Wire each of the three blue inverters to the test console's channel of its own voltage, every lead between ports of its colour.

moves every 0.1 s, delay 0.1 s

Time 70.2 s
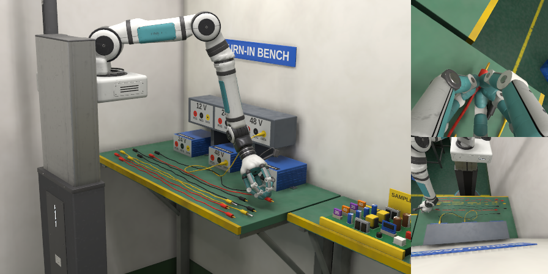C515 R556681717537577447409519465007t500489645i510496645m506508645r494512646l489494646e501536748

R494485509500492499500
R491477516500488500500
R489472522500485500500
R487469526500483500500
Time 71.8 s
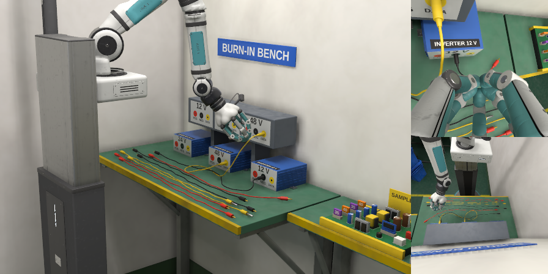C515 R541639765565576499475520405005t500489645i510496645m506508645r493509645l489496645e478492760

R491487531501481500500
R492490530501482500500t500499501i501500501m501501501r500501501l499500501
R492494531501482500500t500501500i499500500m499500500r501500500l501500500
R493498531501482500500t500503499i496501498m498497499r502497498l504501498
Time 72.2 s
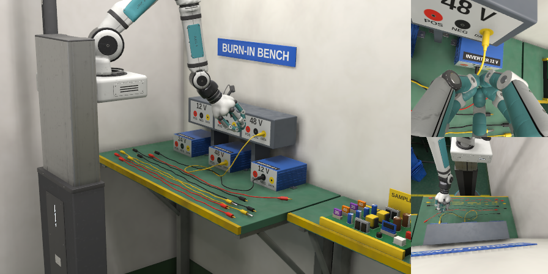C515 R537633780563576517502520402007t500489646i511496646m507509646r493510646l488496646e473487762

R495502530500482500500t500501500i499500500m500501500r500499500l501500500
R498509530500483500500t500503499i495502498m498497498r503496498l504501498
R501514528501485500500t500500501i499500500m500500501r501499500l501500500
R504516520501490500500t500501500r501499500
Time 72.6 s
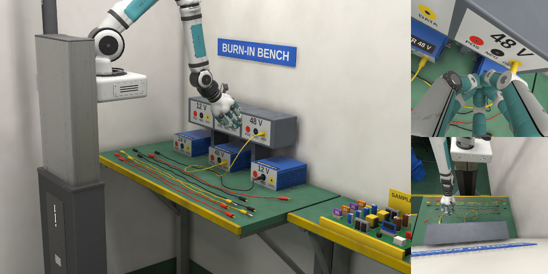C515 R535634794556576533528520406007t500489647i512496647m507509646r493510646l488496646e474489765

R506515511t500500499i499500500
R504508504t500500499
hold
R499499499500499500500t500501500
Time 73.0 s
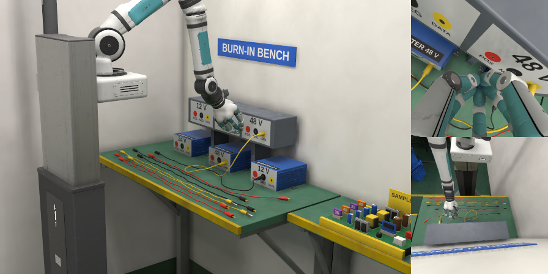C515 R537641801553576538537520409008t500488647i512496647m507510647r493510647l488496647e479495768

hold
hold
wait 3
R499499498
hold
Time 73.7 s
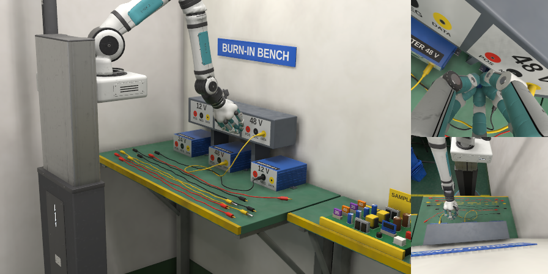C515 R537641801553576539537520409008t500488647i512496647m507510647r493510647l488496647e479495768

R500499499
hold
hold
R491505495t500497499i502499499m501502499r499502499l498500499
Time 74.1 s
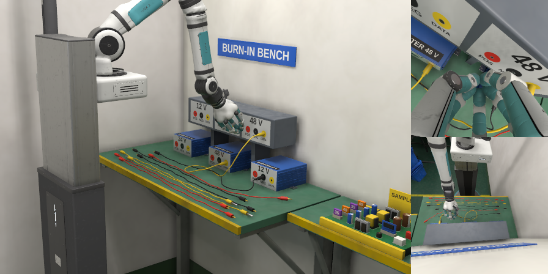C515 R537641801553576539537520409008t500488647i512496647m507510647r493510647l488496647e479495767

R483511491t500494499i505498499m504505499r497505499l495499499
R475517487t500491500i508498500m505507500r495507500l492498500
R468521484i507498500m504506500
R464525481
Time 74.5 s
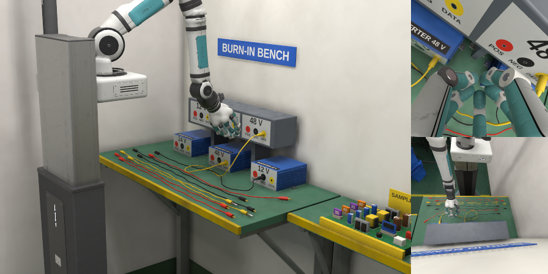C515 R531645798553576539537520410018t500483646i516495646m510513646r490513646l484495646e481498767

R463526480t500499500
R465525482500500501500m501501500
R468522484
R475517487
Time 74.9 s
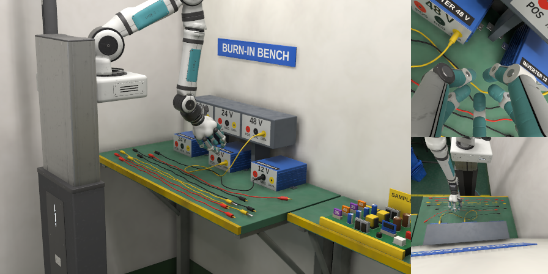C515 R515657790552576539537520409026t500479647i520494647m512517646r488517647l480494647e488508767

R483511491
R491505495
hold
R499500499499500500500
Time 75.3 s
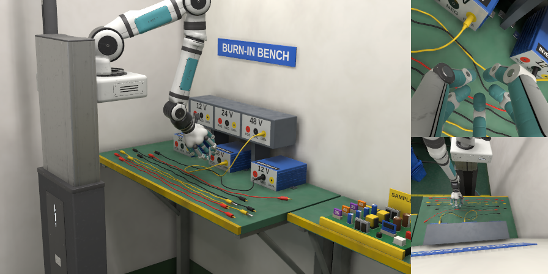C515 R507662786552576539537520409026t500479647i520494647m512517646r488517647l480494647e492515766

hold
hold
R499493496500497500500
R498487491500493500500
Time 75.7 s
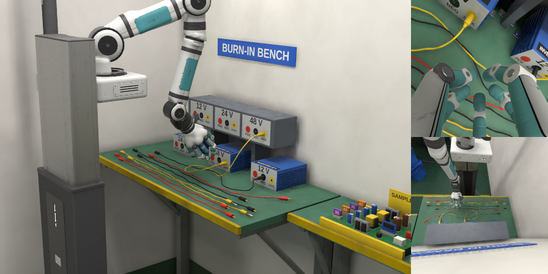C515 R507663786552576538537520409026t500479647i520494647m512517646r488517647l480494647e492515767

R497482485501489500500
R497478482501485500500
R496477481500485500500
R496478482500486500500
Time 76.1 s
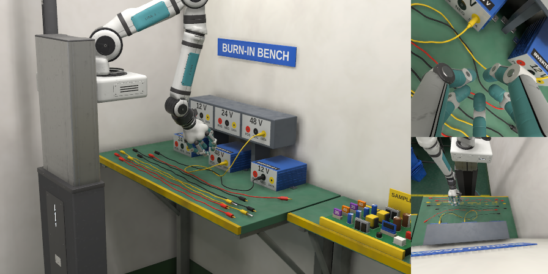C515 R506655780545576546551520417026t500479647i520494647m512517646r488517647l480494647e490507753

R497483486500488500500
R498488490500492500500
R499494495500496501500
R499498499
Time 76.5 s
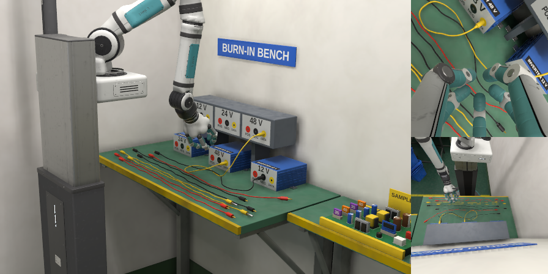C515 R504648774537576553565520427026t500479647i520494647m512517646r488517647l480494647e485498741

hold
hold
hold
hold
R503492496500503499500
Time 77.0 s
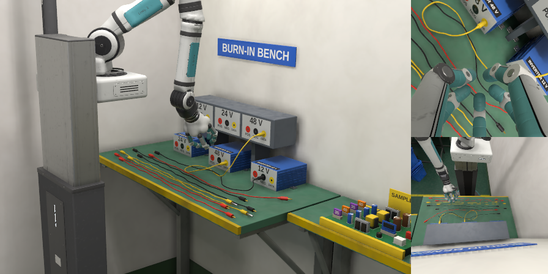C515 R504647774536577553566520427026t500479647i520494647m512517646r488517647l480494647e485498740

R508485491500507499500
R511486484500512500500
R513491480500515500500
R515497477500517500500
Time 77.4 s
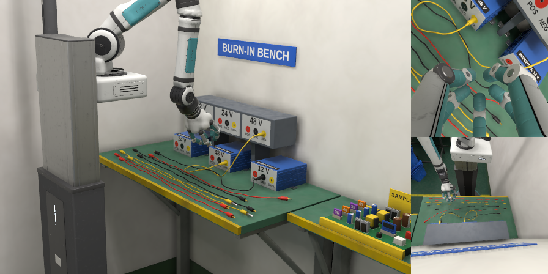C515 R508643770541576549558520421026t500479647i520494647m512517646r488517647l480494647e481493739

R517503477500518500500
R519508478500518500500
R521511479500518500500
R523513480500519500500
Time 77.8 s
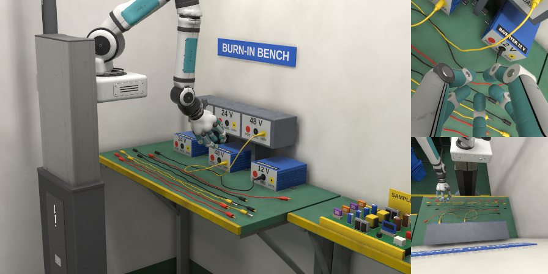C515 R516644760553577537535520409026t500479647i520494647m512517646r488517647l480494647e482495737

R524516482500519500500
R527519484499518500500
R529520486499518499500
R531522487500518499500
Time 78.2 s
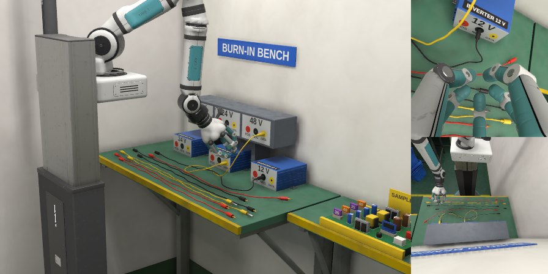C515 R527652751561577521508520402026t500479647i520494647m512517646r488517647l480494647e487502738

R533524489500518500500
R536525490500518500500
R537526492499518500500
R536525494499517500500
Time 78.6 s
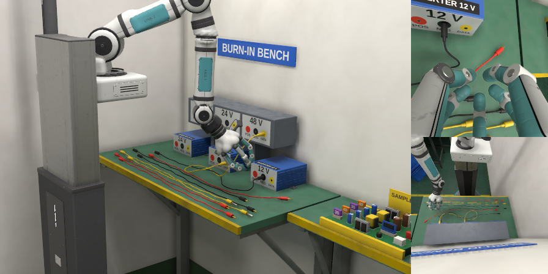C515 R543662746564576504481521404026t500479647i520494647m512517646r488517647l480494647e494513743

R534523497500515500500
R526517498500511500500
R517512499500508500500
R508505500
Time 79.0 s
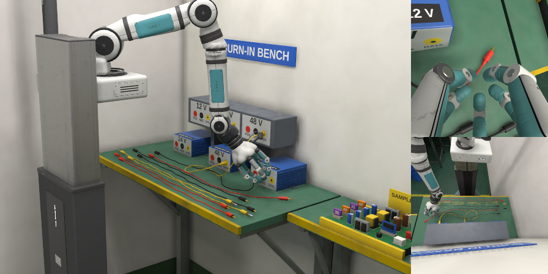C515 R558673743563577490460520411026t500479647i520494647m512517646r488517647l480494647e499525749

hold
R499499500
hold
R500499499
R505500497499501500500
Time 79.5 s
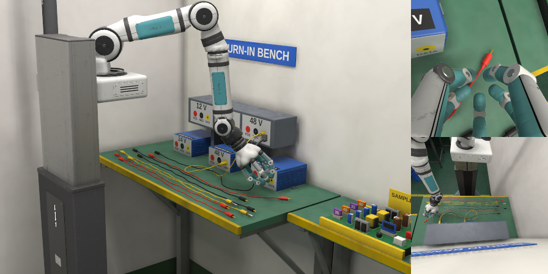C515 R560675743563577487457521412026t500479647i520494647m512517646r488517647l480494647e499527750

R511502495
R517505493500502500500
R521507491
R521513491500502499500
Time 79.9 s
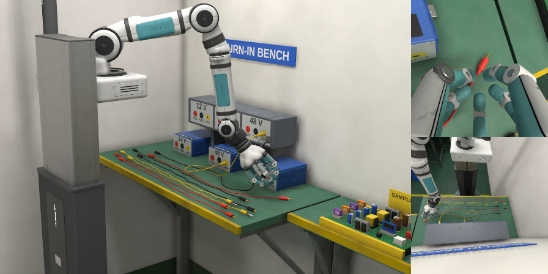C515 R565676741562577486455520413026t500479647i520494647m512517646r488517647l480494647e500529749

R519518491500502499500
R513520493500502500500
R507518496
R502514499
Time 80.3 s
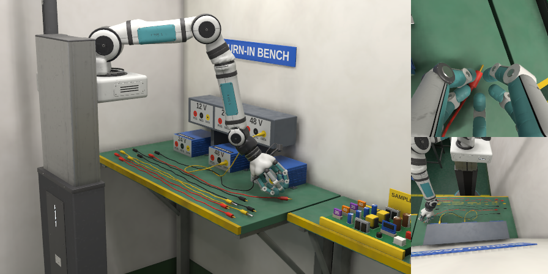C515 R573684738562577484453520414026t500479647i520494647m512517646r488517647l480494647e502539747

R500509500t500502500i498500500m499499500r501498500l502500500
R499504500t500505500i495502500m497496500r503495500l505501500
R498502500t500505500i492503500m495493500r503496500
R498502501t500505500i495502500m497496500r502496500l504502500
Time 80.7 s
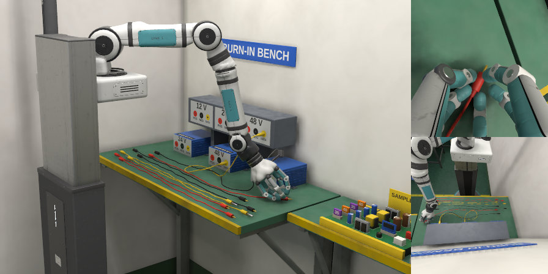C515 R574688737562577484453520414022t500481647i519494647m512516647r490515647l483494646e503544747

R497502501t500505500i495502500m497496500r499500500l498501500
R497502500t500502499i497501498m498498498r500497499l501502499
Rt500503497i494502496m496494496r502493496l505504497
R498498500t500503497i494502496r502493497l505504497
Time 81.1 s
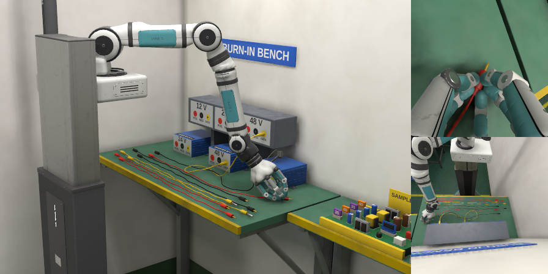C515 R574689737562576484453520414012t500487647i512496647m508511647r494513646l487493645e503544747

R498493500t500504498i494502497m496495497r502493497l506504498
R499487500t500501500i498501499m498498499r500496499l502503499
R499485500t500503499i495502498m497496498r502493497l505504498
R499483500l505504497
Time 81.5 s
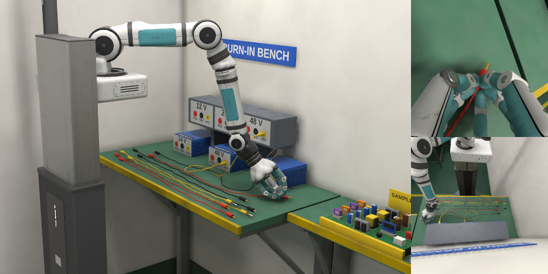C515 R573687738562577484453520414009t500488645i510497645m507509645r494512646l488494645e502542747

R499484500
R499489500m497496497
hold
hold
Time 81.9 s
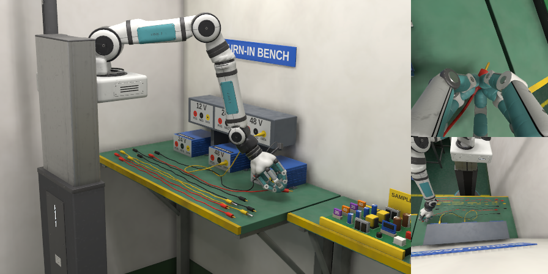C515 R573681738562577484453520414008t500488645i510497645m507509645r494511646l488494645e502536747

hold
R493490503500499500500
R486480507500497500500
R480471511500495500500
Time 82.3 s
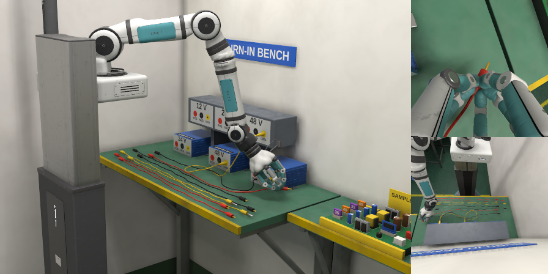C515 R572678739562577484454520414008t500488645i510497645m506509645r494511646l488494645e501534747

R476465515500494500500
R475461519500493500500
R475459523500491500500
R476460526500489500500
